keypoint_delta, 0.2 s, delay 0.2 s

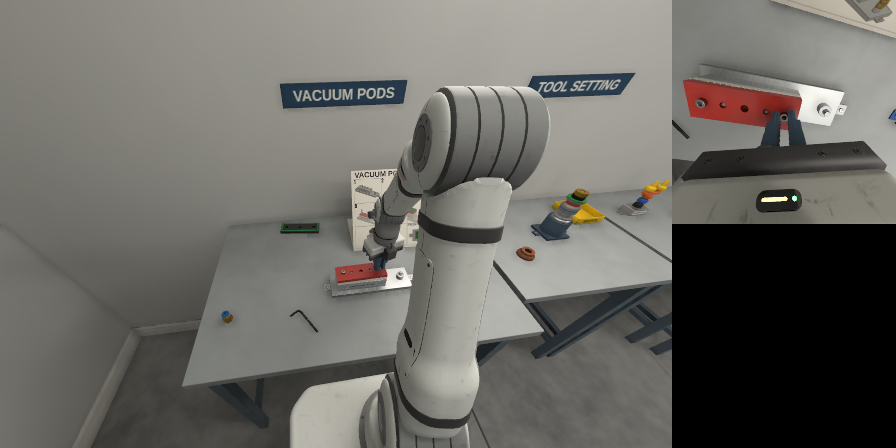R 138 601 473, 0 100 0, 92 0 40, 10. Base. Camera 691, 0 67 74, 100 0 0

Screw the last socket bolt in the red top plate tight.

R500500499510500522490500478 B500500500
